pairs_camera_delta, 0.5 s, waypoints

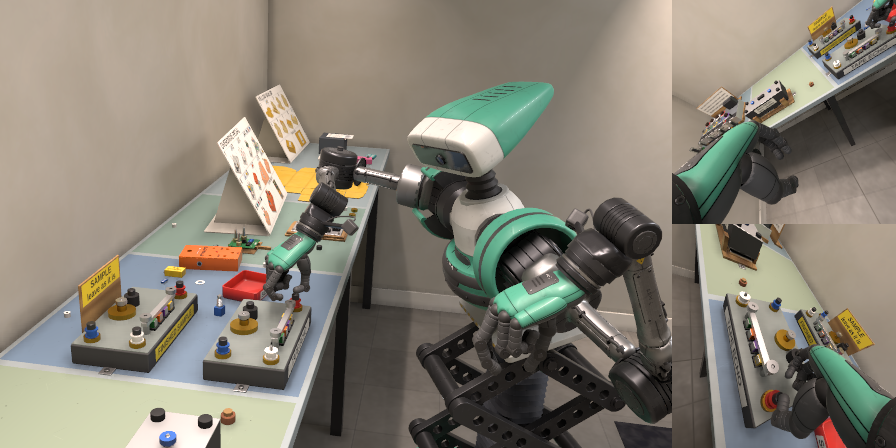R -99 155 1366, -4 95 32, -81 16 -57, 13, tips 16 28 102, 17 68 107, 7 43 74, -10 40 66, -21 39 60. L 228 178 860, -6 94 32, 100 5 3, 32, tips 15 -23 124, 24 -70 126, 6 -70 125, -10 -41 66, -21 -39 60. Base. Camera 663, 5 -94 -33

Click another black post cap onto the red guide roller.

R: position x=-4 y=+13 z=+3 rotation rx=+0.1 ry=+0.2 rz=+0.1 grip=+5 thumb thumb_x=+3 thumb_y=-5 thumb_z=+8 index index_x=+0 index_y=+0 index_z=+0 middle middle_x=+0 middle_y=+0 middle_z=+0 ring ring_x=+0 ring_y=+0 ring_z=+0 little little_x=+0 little_y=+0 little_z=+0 | L: position x=-3 y=+1 z=-1 rotation rx=+0.1 ry=+0.0 rz=-0.1 grip=-1 thumb thumb_x=+0 thumb_y=+0 thumb_z=+0 index index_x=+0 index_y=+0 index_z=+0 middle middle_x=+0 middle_y=+0 middle_z=+0 ring ring_x=+0 ring_y=+0 ring_z=+0 little little_x=+1 little_y=+0 little_z=-1 | base forward=+0 left=+0 turn_left=+0.0
